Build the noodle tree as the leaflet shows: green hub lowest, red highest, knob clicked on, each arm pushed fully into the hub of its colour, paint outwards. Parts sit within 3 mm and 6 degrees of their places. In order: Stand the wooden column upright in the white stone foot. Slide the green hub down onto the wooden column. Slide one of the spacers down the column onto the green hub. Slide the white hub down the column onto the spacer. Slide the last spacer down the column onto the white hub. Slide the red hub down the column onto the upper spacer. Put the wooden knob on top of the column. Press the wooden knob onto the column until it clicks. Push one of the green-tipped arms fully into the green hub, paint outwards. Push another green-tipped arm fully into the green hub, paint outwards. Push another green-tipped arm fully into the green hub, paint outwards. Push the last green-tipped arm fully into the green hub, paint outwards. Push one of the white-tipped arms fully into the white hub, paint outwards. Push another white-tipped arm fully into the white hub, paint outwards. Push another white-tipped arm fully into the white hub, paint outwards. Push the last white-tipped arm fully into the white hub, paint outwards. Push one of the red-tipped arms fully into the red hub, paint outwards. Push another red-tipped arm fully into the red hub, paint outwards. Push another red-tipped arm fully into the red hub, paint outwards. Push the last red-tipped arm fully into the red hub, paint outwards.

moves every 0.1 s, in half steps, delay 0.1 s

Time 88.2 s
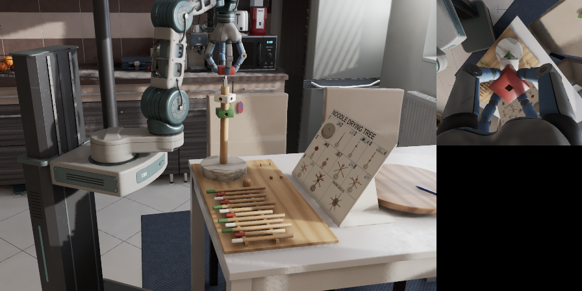C520 R504573643501600500598499518046t500467656i533500656m500532656r467500656e466527585

hold
hold
hold
R502500501
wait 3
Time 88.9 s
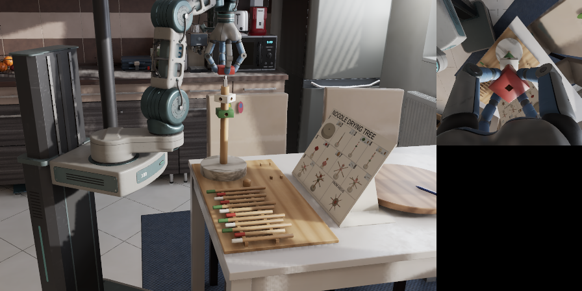C520 R503573643501600500598499519046t500467656i533500656m500532656r467500656e466527585

hold
R506508499
R506512499
R506514499
R503512500
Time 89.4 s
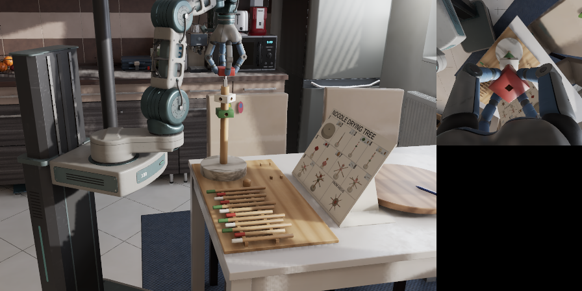C520 R504575643501600500598499518046t500467656i533500656m500532656r467500656e466527584

R503512500
R503512500
R504512501
R503512500i479499492m501480492r520499492
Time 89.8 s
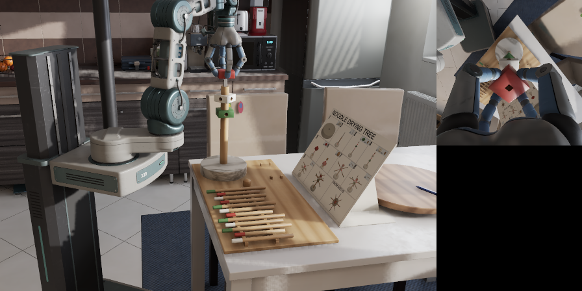C520 R504577643501600500598499519046t500467656i533500656m500532656r467500656e466526584

R503512500
R503510500
R503510500
R503510500
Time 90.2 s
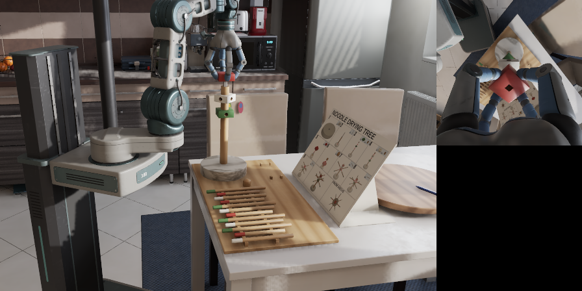C520 R504580643501600499598499519046t500467656i533500656m500532656r467500656e466526583

R504510501
R506508499i479499492m501481493r520499492
R504508498i479499492m501481493r520499492
R503510500i479499492m501481493r520499492
